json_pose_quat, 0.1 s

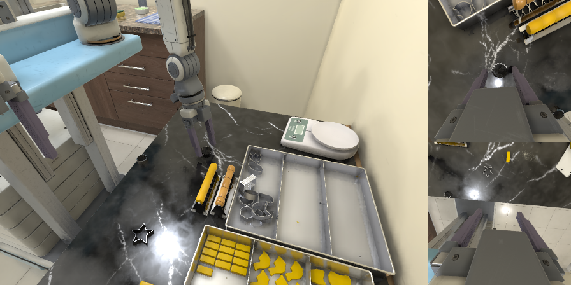R 524 -310 244, 0 0 -100, 0 -100 0, 80. L 667 46 27, 26 -9 -96, -35 -94 0, 56. Camera 836 -427 473, -22 73 -65, 96 29 1
{"right": {"position": [0.524, -0.310, 0.244], "rotation": [0.000, 1.000, 0.000, 0.000], "gripper": 0.080}, "left": {"position": [0.667, 0.046, 0.027], "rotation": [0.024, 0.975, -0.177, 0.136], "gripper": 0.056}}

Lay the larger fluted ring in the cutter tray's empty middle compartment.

{"left": {"position": [0.667, 0.045, 0.017]}}
